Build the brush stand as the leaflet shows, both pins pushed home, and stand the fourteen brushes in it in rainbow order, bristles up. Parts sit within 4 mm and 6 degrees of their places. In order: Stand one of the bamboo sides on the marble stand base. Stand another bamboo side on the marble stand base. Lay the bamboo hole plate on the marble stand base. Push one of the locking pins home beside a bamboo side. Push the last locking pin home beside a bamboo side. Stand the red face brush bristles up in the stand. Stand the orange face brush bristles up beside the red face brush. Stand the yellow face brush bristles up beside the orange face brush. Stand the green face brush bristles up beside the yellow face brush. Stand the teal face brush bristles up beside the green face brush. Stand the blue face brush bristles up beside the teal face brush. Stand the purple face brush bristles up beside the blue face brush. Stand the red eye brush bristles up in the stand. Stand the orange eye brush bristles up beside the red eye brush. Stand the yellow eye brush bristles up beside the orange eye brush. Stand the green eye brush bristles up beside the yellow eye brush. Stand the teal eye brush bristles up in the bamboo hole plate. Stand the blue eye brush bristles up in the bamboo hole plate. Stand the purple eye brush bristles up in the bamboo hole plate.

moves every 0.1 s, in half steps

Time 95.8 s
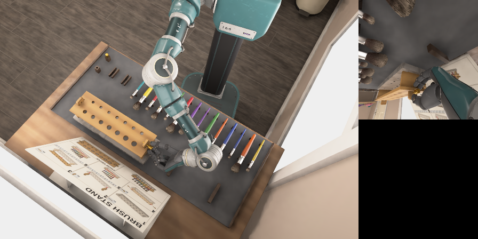C568 R491750324411498546479591463020t515530625i524564625m507566626r490540566l479539559e498693370

R515500493t500496500i500504500m499508501
R524498490m500503500
R536490488498502501500m500498499
R545482491494504500500
R544466519485512501500m500497499e507474496
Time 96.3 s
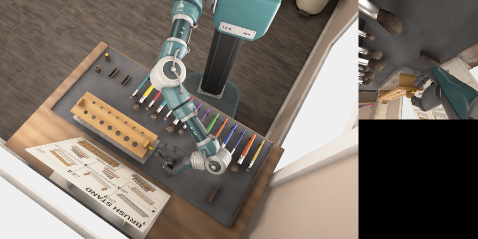C568 R499748321413500549478589461026t515526625i524567625m506568625r490540566l479539560e504694368

R538454549477520501500e485440499
R533446565473524503500e475414502
R530448570473524501500
R519456568473526501500
R503468564471526501500e467438520
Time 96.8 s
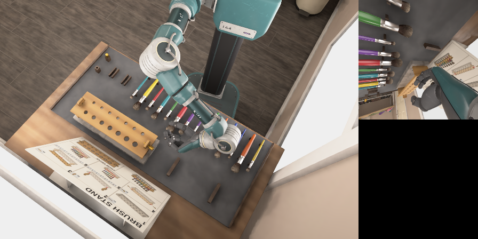C568 R506735338425513564467577446026t515526625i524567625m506567625r490540566l479539560e498675370

R484482560471526501500e464438525
R469492559473528501500e461446528
R462498555473528501500e458454531
R457502555473526501500e457454536
R457502555471526501500e452464539
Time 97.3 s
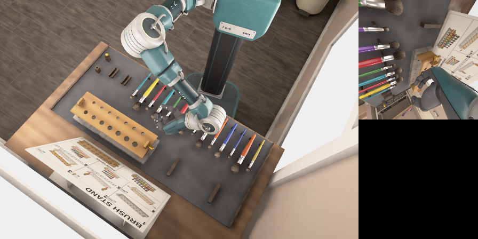C568 R497735354441531575452562437026t515526625i524567625m506567625r490540566l479539560e487660378

R457502555471526501500e443478545
R457502555473524501500e441484550
R457502555473524501500
R459502554473526501500
R457502555471526501500
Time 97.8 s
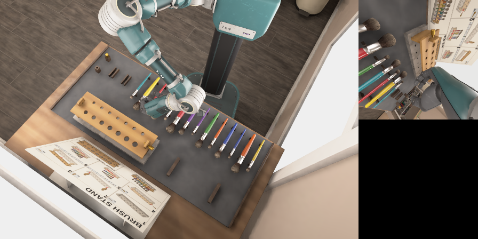C568 R486737368459550576436544437026t515526625i524567625m506567625r490540566l479539560e471655392

R457502555471524501500
R458502556473524501500
R460502556473524503500
R459502554473524503500
R457502555473524503500
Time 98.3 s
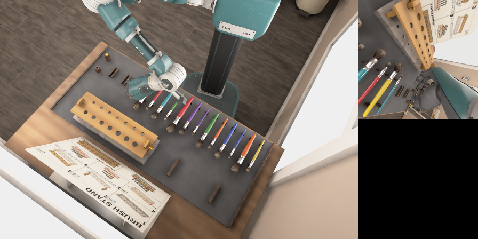C568 R475738383475569568422527444026t515526625i524567625m506567625r490540566l479539560e456655412

R456502557473526501500
R459502558473526501500
R459502558471524501500
R460502558472524503500e466562623
R460504558473524503500e475584631
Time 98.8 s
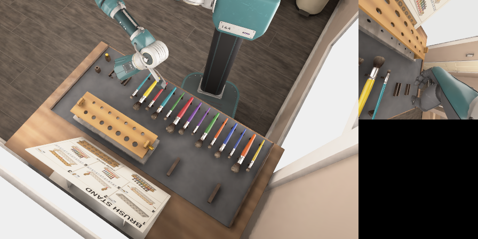C568 R463740398489585552410513459026t515526625i524567625m506567625r490540566l479539560e445665442

R460504558473524501500e491588636
R460504558473526501500e504582636
R460502558473526503500e521578632
R460504558473524503500e535566628
R460506558472524503500e549552625
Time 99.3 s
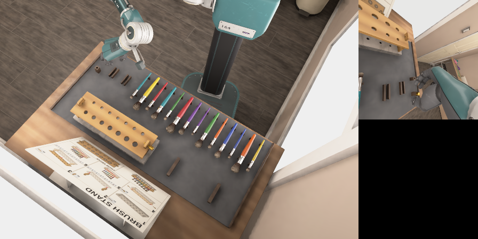C568 R452741412498595530402504478026t515526625i524567625m506567625r490540566l479539560e447686477

R459504560473524503500e558536622
R459502560473526503500e568540612
R460504558473524503500
R465508552473522503500
R469512546477520501500
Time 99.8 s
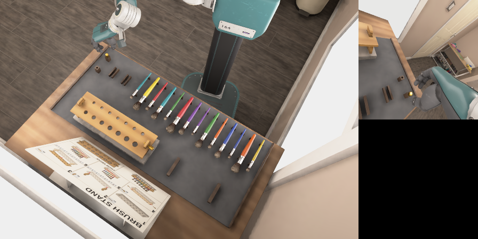C568 R441743427500600506400500500026t515526625i524567625m506567625r490540566l479539560e465696505

R479526530485514501500
R489538516492508501500
R496534506e515508512
R500520500
R501508497
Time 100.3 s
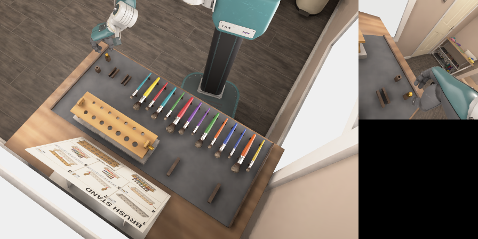C568 R439750430500600500400500506026t515526625i524567625m506567625r490540566l479539560e472699512

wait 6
R503500497
hold
hold
R501502497
R503514497
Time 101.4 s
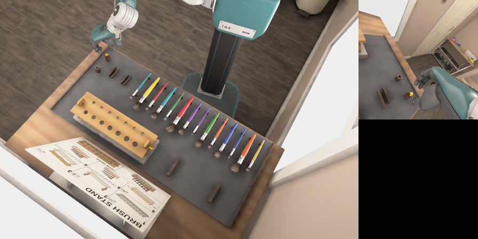C568 R439751430500600500400500506026t515526625i524567625m506567625r490540566l479539560e472699511

R504528494
R506532494
R505530496498500501500
R504524499
R504516499
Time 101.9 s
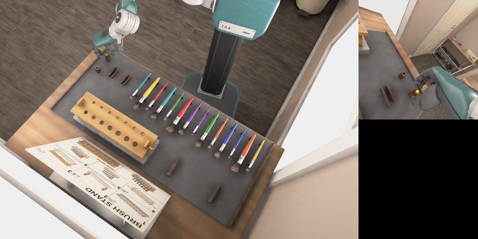C568 R440758429500600500400500506026t515526625i524567625m506567625r490540566l479539560e471698510

hold
hold
hold
Rt500506500i500495500m500495500
hold
Rt500505500i500494500m500495500
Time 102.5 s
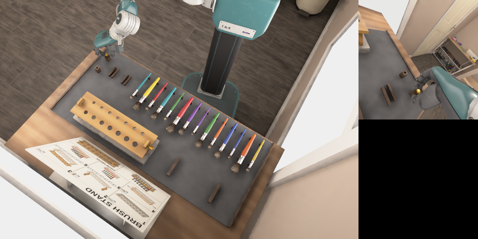C568 R440759429500600500400500506020t515529625i524565626m506564625r490540566l479539560e470698510

Rt500505500i500494500m500495500
Rt500505500i500494500m500495500
Rt500505500i500494500m500495500
R502500499i500494500m500500499
Rt500500499i500494499m500501499e504508501
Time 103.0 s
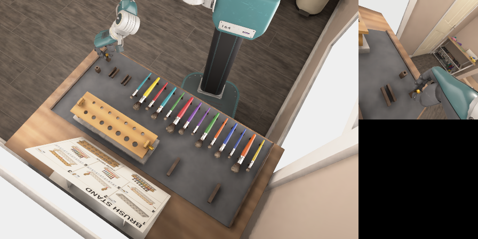C568 R440759429500600500400500506007t515535625i524556626m506559626r490540566l479539560e470698510

Rt500506498i499498499m500496499r500500499l500500499
Rt501511497i498497498m500492498r500500497l500500497
Rt501515495i498497498m500490497
Rm499490496r500500497l501500497
Ri500497499r500500497
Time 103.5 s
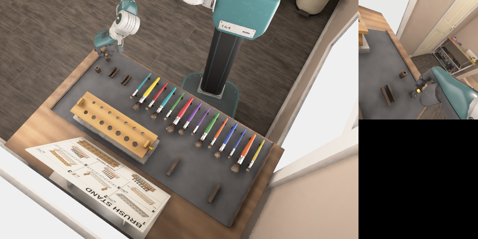C568 R440759429500600500400500506001t516539624i522551624m506560626r490540563l479539557e471699510

Rt499510497i500498500m499491497r500500497l500500498
Rt499507498i500499500m500493497r500500497l500500498
Rm500492497r500500497l500500498
Rt499510497m500491496l500501498
R502490499t498509497r500501498l500501498
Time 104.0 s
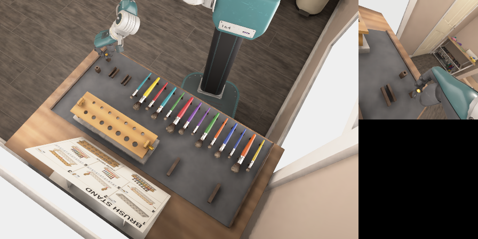C568 R440759429500600500400500506001t516538624i523550624m506560626r491540559l479540553e471699510

R502472499t499510496i500499499
R501452491t498508497r499501498l500501499
R499436477l500501499
R492440450i499500500m500492497r499501499e454494450
R483460417r500502499e426484419
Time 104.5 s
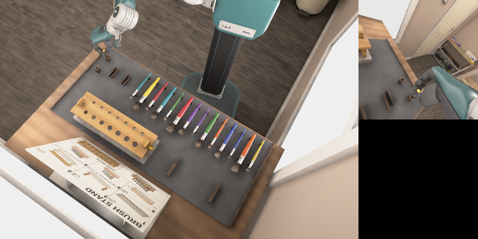C568 R439747424500600499400500506002t516538624i523550624m506560626r490541557l478541551e466698506

R479478401e420470400
R482484403
R487486418
R489488436
R493490454
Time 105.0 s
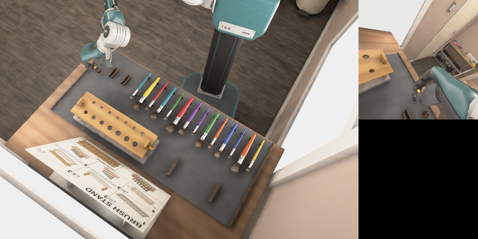C568 R434743401500600500400500506002t516538624i522551624m506560626r490543556l478542551e449688482

R497494472
R499496485t497507498m500491496
hold
hold
hold
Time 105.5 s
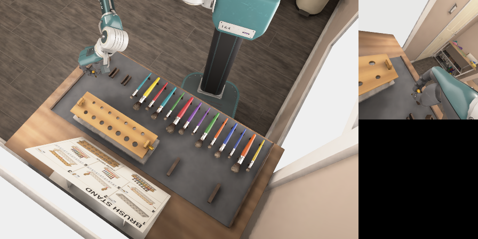C568 R433742396500600500400500506002t515537624i522550624m507560626r490543556l478542551e447686477

hold
hold
R503498503
hold
hold
